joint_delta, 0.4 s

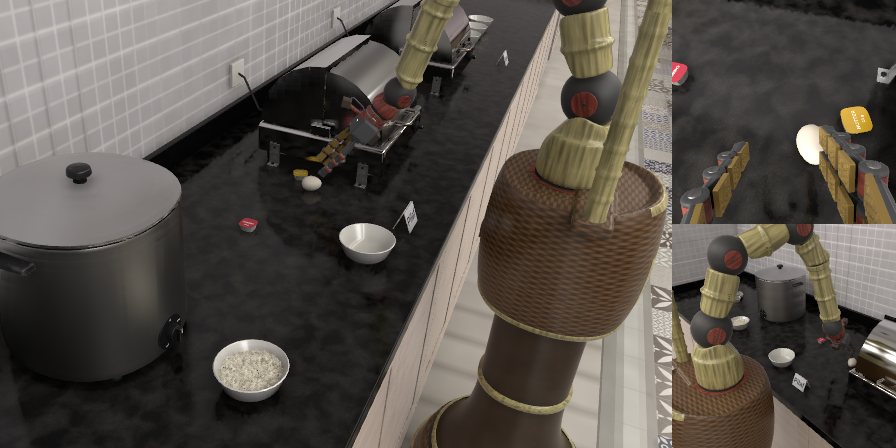R joints 13 21 43 99 128 26 23, 648 -45 103, 59 22 -78, 33 -94 -1, 69. Torso joints 371. Camera 92 1475 887, 27 -81 -51, -93 -36 7

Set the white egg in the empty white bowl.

R513513512465549489489500
